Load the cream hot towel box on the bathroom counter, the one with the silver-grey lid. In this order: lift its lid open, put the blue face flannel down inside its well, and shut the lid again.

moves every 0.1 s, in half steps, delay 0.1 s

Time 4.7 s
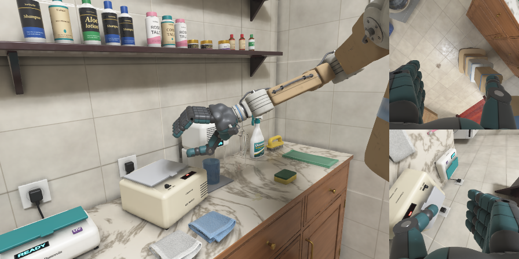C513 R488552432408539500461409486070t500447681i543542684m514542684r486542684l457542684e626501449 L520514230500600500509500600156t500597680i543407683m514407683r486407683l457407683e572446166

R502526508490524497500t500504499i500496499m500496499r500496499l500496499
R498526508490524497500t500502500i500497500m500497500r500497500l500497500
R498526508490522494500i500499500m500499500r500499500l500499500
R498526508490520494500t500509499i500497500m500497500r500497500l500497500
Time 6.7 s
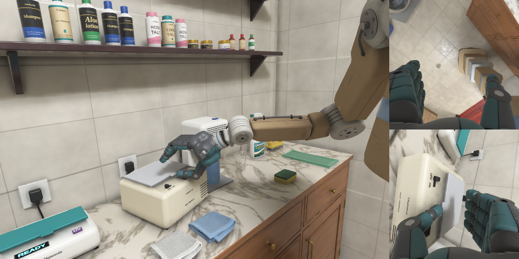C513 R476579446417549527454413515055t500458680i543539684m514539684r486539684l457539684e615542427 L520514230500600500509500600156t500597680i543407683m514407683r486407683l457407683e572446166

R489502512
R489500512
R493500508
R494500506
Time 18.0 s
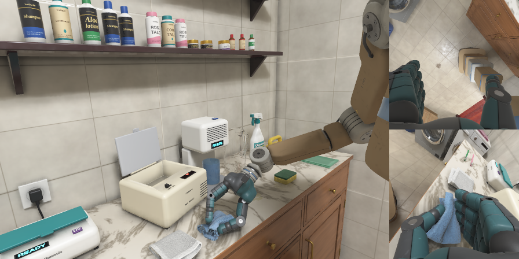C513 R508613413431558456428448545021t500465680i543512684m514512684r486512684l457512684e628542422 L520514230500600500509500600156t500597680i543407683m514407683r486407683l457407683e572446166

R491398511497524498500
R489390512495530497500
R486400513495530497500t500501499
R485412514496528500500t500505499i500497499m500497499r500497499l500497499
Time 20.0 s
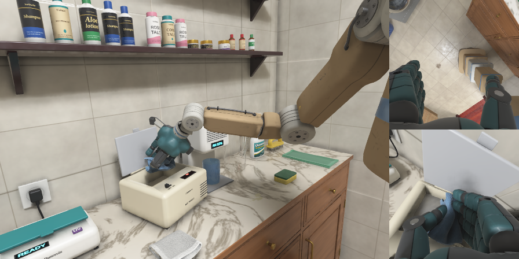C513 R456581464444569546534469589009t500473678i543508683m514507683r486508683l457507683e578543425 L519514231500600500509500600156t500597680i543407683m514407683r486407683l457407683e572446166

R496566500498510499500
R499556497500506500500
R502546497i500491496m500491496r500491496l500491496
R502528497
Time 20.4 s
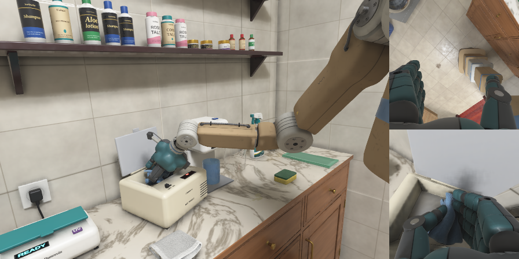C513 R455595465447569549540469587008t500473678i543508683m514508683r486508683l457508683e572547417 L520514231499600500509500600156t500597680i543407683m514407683r486407683l457407683e573445166

hold
hold
R504498498498502499500
hold
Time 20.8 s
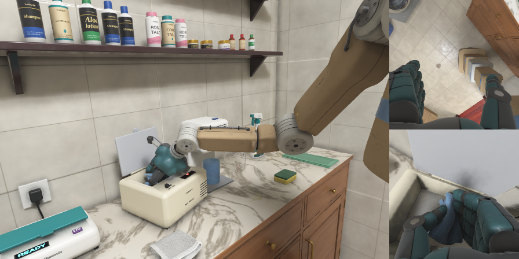C513 R455597465447569549540469587008t500473678i543508683m514508683r486508683l457507683e572548416 L520514231500600500509500600156t500597680i543407683m514407683r486407683l457407683e572445166

hold
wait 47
R502494501t500513496i500493497m500493497r500493497l500493497
Rt500501499i500508500m500508500r500508500l500508500
R503492499t500483502i500523501m500523501r500523501l500523501
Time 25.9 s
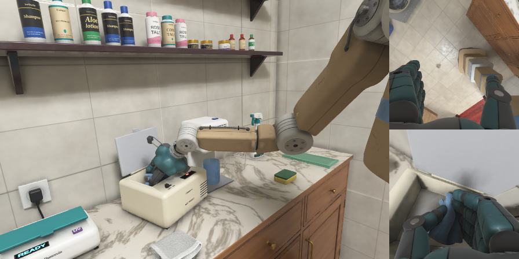C513 R455597465448570549540469587009t500473678i543508683m514508683r486508683l457508683e571548416 L520514231500600500509500600156t500597680i543407683m514407683r486407683l457407683e572446166

R503492499t500473502i500540500m500540500r500540500l500540500
Rt500471502m500537499r500537499l500535500
R503494499t500479501m500523499r500524499l500522499
R503494499t500490500i500510499m500511499r500511499l500510499
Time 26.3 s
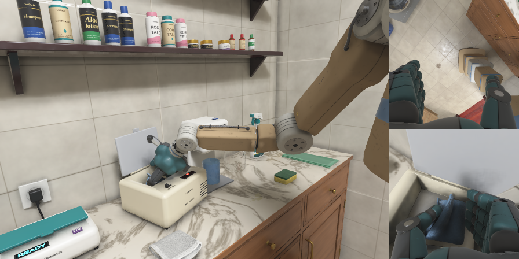C513 R455597465448570549540470586067t500452680i543545684m514545684r486545684l457545684e571548416 L520514231500600500509500600156t500597680i543407683m514407683r486407683l457407683e572446166

R503492499t500496500
Ri500502500m500502500r500502500l500502500
R503494499
R502494501
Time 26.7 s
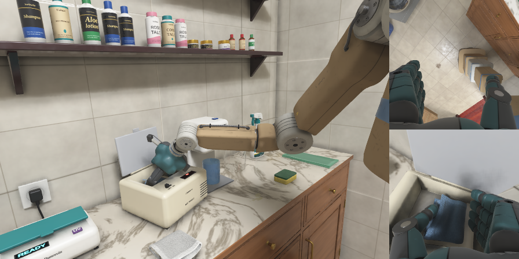C513 R455596464448570549540470586079t500446680i543551684m514551684r486551684l457551684e571547416 L520514231500600500509500600156t500597680i543407683m514407683r486407683l457407683e572446166

R503488499
R506472497
R509450496500498500500
R509420492503496499500
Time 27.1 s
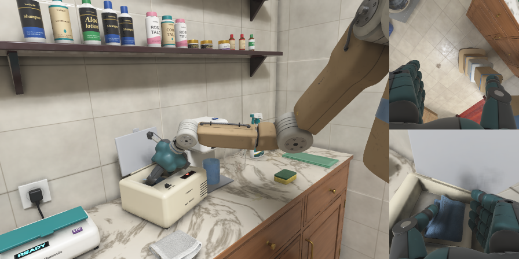C513 R456590464447570549540470587080t500446680i543551684m514551684r486551684l457551684e573546418 L519514231500600500509500600156t500597680i543407683m514407683r486407683l457407683e572446166

R510398487505490499500
R505404482508480498500
R499424481514472496500
R493442480516468496500
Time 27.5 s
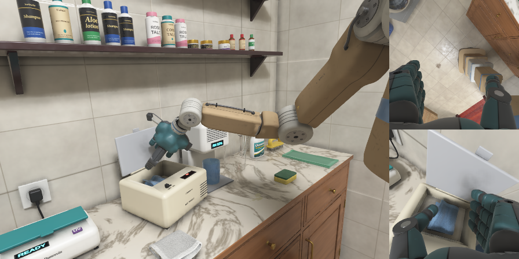C513 R456573461443568546530465589080t500446680i543551684m514551684r486551684l457551684e575543424 L520514230500600500509500600156t500597680i543407683m514407683r486407683l457407683e572445166

R490450481515468497500
R490454481515468497500
R493454480515466497500
R492452482515466497500
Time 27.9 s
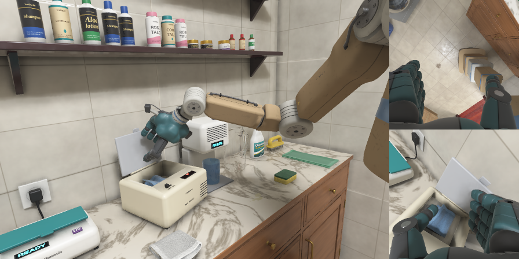C513 R454562456435564540507453588080t500446680i543551684m514551684r486551684l457551684e578539429 L520514230500600500509500600156t500597680i543407683m514407683r486407683l457407683e572446166

R492452482515468497500
R490452481515468497500
R490454481515466495500
R488458489515466495500
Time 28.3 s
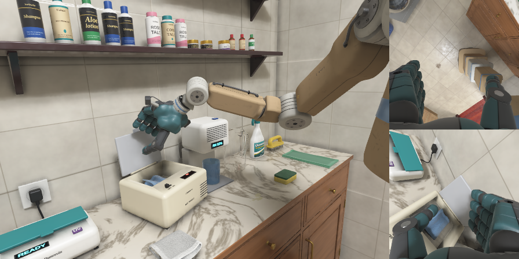C513 R451553452428562530484443580080t500446680i543551684m514551684r486551684l457551684e580534434 L520514231500600500509500600156t500597680i543407683m514407683r486407683l457407683e572446166

R482462499515468497500
R471470518515468497500
R461480533515468497500
R453496542510476499500
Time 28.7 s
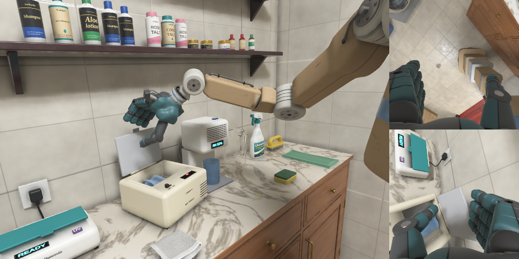C513 R444546455424562517461434564080t500446680i543551684m514551684r486551684l457551684e575525440 L520514231499600500509500600156t500597680i543407683m514407683r486407683l457407683e572446166

R449510545507484500500
R459526536504492500500
R473538524
R491546511
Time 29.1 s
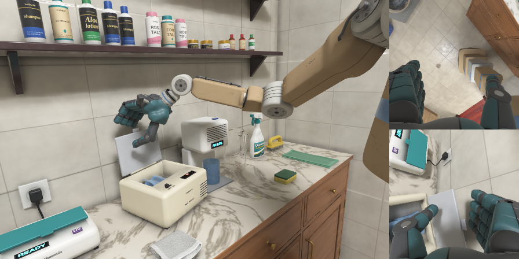C513 R435551463423562513455432558080t500446680i543551684m514551684r486551684l457551684e566525437 L519514231500600500509500600156t500597680i543407683m514407683r486407683l457407683e572446166

R502544504
R506528501
R503508499
hold
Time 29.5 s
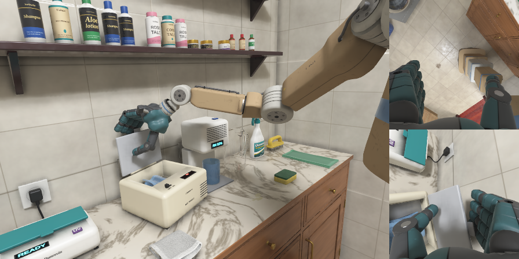C513 R434558464422562513456432558080t500446680i543551684m514551684r486551684l457551684e566527435 L520514231499600500509500600156t500597680i543407683m514407683r486407683l457407683e572445166

hold
hold
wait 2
R501496498
hold
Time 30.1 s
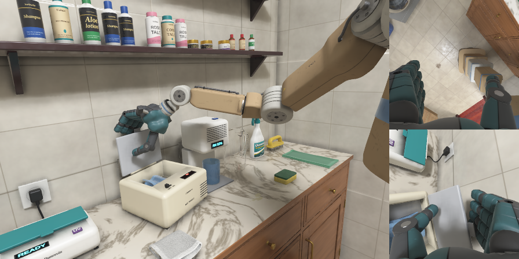C513 R434558464423562513456432559080t500446680i543551684m514551684r486551684l457551684e566528434 L520514231500600500509500600156t500597680i543407683m514407683r486407683l457407683e572445166

hold
hold
R523490483497502501500
R543484469495504501500
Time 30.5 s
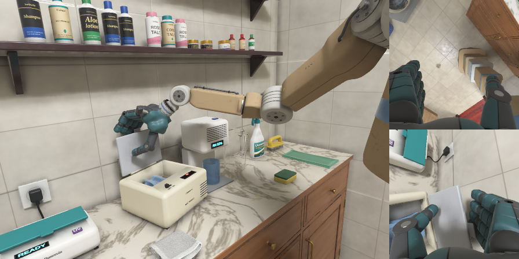C513 R434558463423562513456432559080t500446680i543551684m514551684r486551684l457551684e565528434 L519514231500600500509500600156t500597680i543407683m514407683r486407683l457407683e572445166

R561484459493506500500
R567488451492506502500
R569502447490506501500
R568512449488508500500
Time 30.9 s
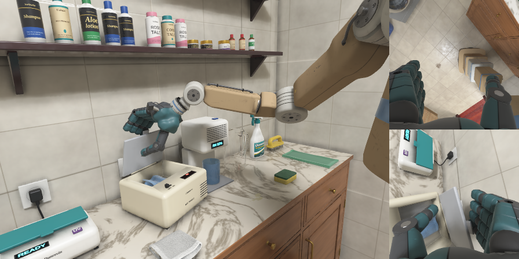C513 R447556454422561514460435564080t500446680i543551684m514551684r486551684l457551684e578529438 L520514231500600500509500600156t500597680i543407683m514407683r486407683l457407683e572445166

R565522452487510502500
R559530453485510503500
R545528461480514502500
R530522471475520504500
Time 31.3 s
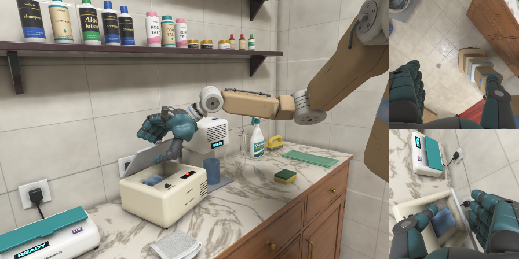C513 R460562444422562514466442574080t500446680i543551684m514551684r486551684l457551684e593532438 L520514230500600500509500600156t500597680i543407683m514407683r486407683l457407683e572446166

R519518479472522505500
R516518484472520505500
R513520489473520503500
R512522491473522503500
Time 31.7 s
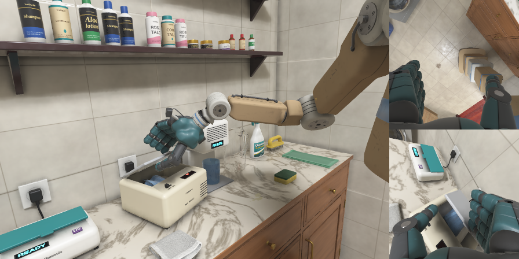C513 R464567440422562513482457589080t500446680i543551684m514551684r486551684l457551684e597535435 L520514230500600500509500600156t500597680i543407683m514407683r486407683l457407683e572446166

R509524492472522505500
R507526495474520506500
R508528498479516504500
R508530498485512503500
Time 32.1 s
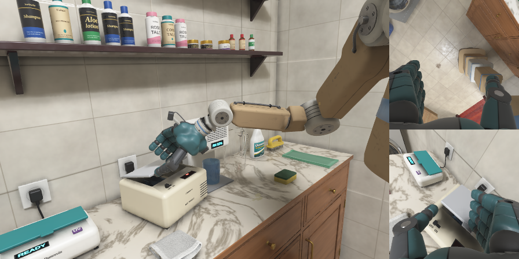C513 R466574438422562513499478597080t500446680i543551684m514551684r486551684l457551684e600540431 L520514230500600500509500600156t500597680i543407683m514407683r486407683l457407683e572446166

R506528497
R506524497497502501500
R505520499
R504524500
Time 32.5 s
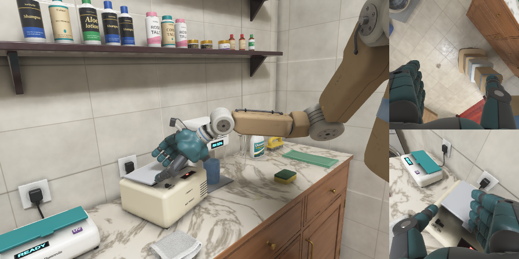C513 R466578438422561514502481598080t500446680i543552684m514552684r486552684l457552684e601543428 L520514230499600500509500600156t500597680i543407683m514407683r486407683l457407683e572446166

R504532500
R503534502
R504530505l500498500
Rl500497500
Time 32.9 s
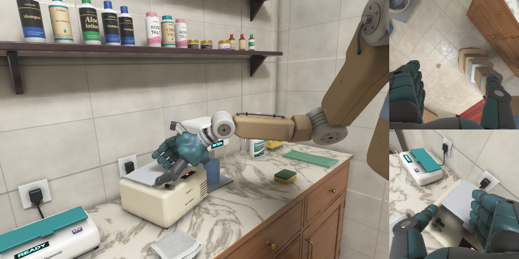C513 R466580437422560516502477597082t500446680i543553684m514553684r486553684l457553684e600545426 L520514229499600501509499600156t500597680i543407683m514407683r486407683l457407683e572446166

hold
Rl500496500
R505522507t500496500i500502500m500502500r500502500l500499500
R505500507t500491500i500508500m500508500r500508500l500507500
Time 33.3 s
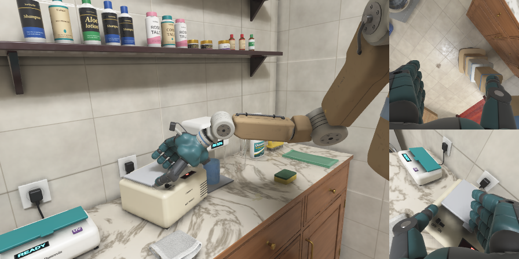C513 R466581437422561517502476597081t500446680i543553683m514553683r486553683l457553683e600546425 L520514229499600501509499600156t500597680i543407683m514407683r486407683l457407683e572446166

R509474505t500485500i500513500m500513500r500513500l500514500
R522442501t500482500i500517500m500517500r500517500l500521499
R542418494t500480500i500518500m500518500r500518500l500520500
R567422488t500479500i500518500m500518500r500518500l500518500
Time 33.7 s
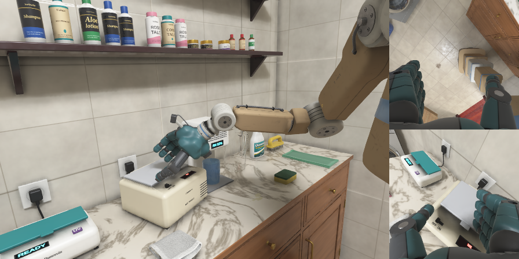C513 R469573438423562514502481598109t500432681i543567684m514567684r486567684l457567684e602541431 L519514231500600500509500600156t500597680i543407683m514407683r486407683l457407683e572446166

R580434486t500479500i500513501m500513501r500513501l500514501
R572450486t500479500i500517500m500517500r500517500l500517500
R555462488
R531480495i500509499m500509499r500509499l500509499
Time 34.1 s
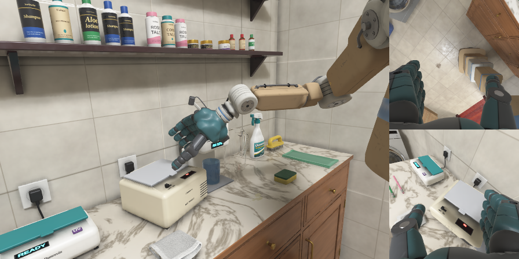C513 R484561435422562513502481598153t500409681i543587684m514587684r486587684l457587684e615520445 L520514230500600500509500600156t500597680i543407683m514407683r486407683l457407683e572446166

hold
R503496499
Ri500501500m500501500r500501500l500501500 Le502494501
Le503492502
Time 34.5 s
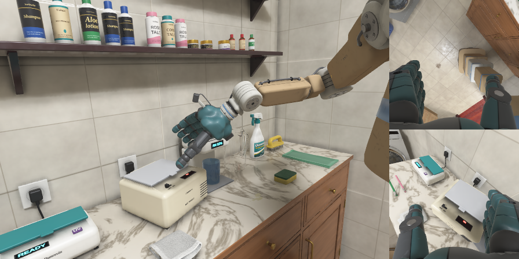C513 R486559435422562513502481598156t500403680i543593683m514593683r486593683l457593683e617512448 L520514230500600500509500600156t500597680i543407683m514407683r486407683l457407683e572447166

hold
hold
hold
hold
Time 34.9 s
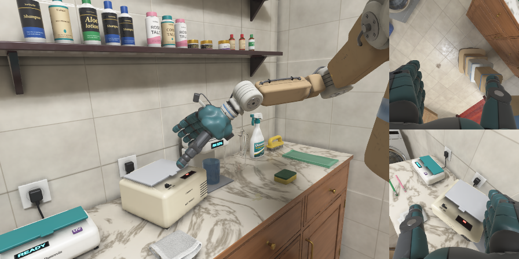C513 R486559435422562513502481598156t500403680i543593683m514593683r486593683l457593683e617512448 L520514230499600500509500600156t500597680i543407683m514407683r486407683l457407683e572446166

hold
hold
hold
hold
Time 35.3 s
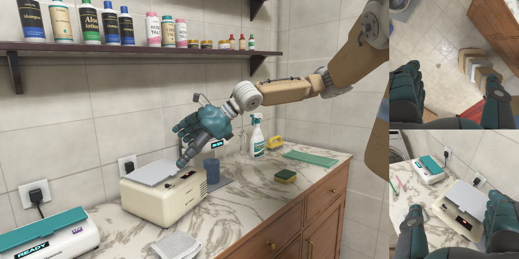C513 R486559435422562513502481598156t500403680i543593683m514593683r486593683l457593683e617512448 L520514230500600500509500600156t500597680i543407683m514407683r486407683l457407683e572446166

hold
hold
hold
hold
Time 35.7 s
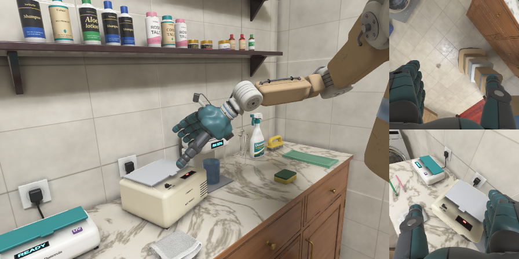C513 R486559435422562513502481598156t500403680i543593683m514593683r486593683l457593683e617512448 L520514230500600500509500600156t500597680i543407683m514407683r486407683l457407683e572446166

done
